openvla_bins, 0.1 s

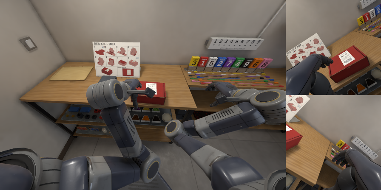R 346 8 491, 3 41 91, 6 -91 40, 75, tips 15 1 124, 21 91 126, 4 92 125, -12 93 121, -27 90 109. L -25 4 465, 18 50 85, -11 87 -49, 96, tips 15 13 123, 22 -106 124, 4 -107 125, -13 -107 122, -27 -101 104. Base. Head 4 46. Camera 1364, 0 -69 -72

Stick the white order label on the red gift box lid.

done
